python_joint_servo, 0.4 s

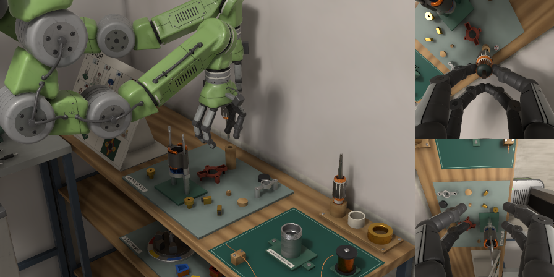R joints 5 -29 92 53 112 157 -73, 457 -227 243, 0 0 -100, -100 -1 0, 57, tips 18 -36 146, 18 37 146, -18 37 146, -18 -37 146. L joints -25 50 22 38 128 137 24, 633 -56 265, 1 -1 -100, 63 78 0, 18, tips 18 16 146, 18 -18 146, -18 -4 146, -18 6 145. Torso joints 797. Base. Camera -329 -1300 927, 51 73 -46, 81 -59 -5
right.servo_j([0.080, -0.506, 1.612, 0.925, 1.961, 2.741, -1.272])
right.gripper.move(0.057)
right.move_thumb(0.018, -0.036, 0.146)
right.move_index(0.018, 0.037, 0.146)
right.move_middle(-0.018, 0.037, 0.146)
right.move_ring(-0.018, -0.037, 0.146)
left.servo_j([-0.430, 0.866, 0.375, 0.657, 2.235, 2.398, 0.414])
left.gripper.move(0.018)
left.move_thumb(0.018, 0.016, 0.146)
left.move_index(0.018, -0.018, 0.146)
left.move_middle(-0.018, -0.004, 0.146)
left.move_ring(-0.018, 0.006, 0.145)
torso.move(0.797)
base.move(0.000, 0.000, 0.000)

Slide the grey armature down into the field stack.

right.servo_j([0.080, -0.508, 1.612, 0.927, 1.961, 2.740, -1.272])
left.servo_j([-0.494, 0.499, 1.012, 0.559, 1.848, 2.856, 0.120])
left.gripper.move(0.004)
left.move_thumb(0.018, -0.006, 0.135)
left.move_index(0.018, 0.013, 0.130)
left.move_middle(-0.018, 0.025, 0.126)
left.move_ring(-0.018, -0.022, 0.127)
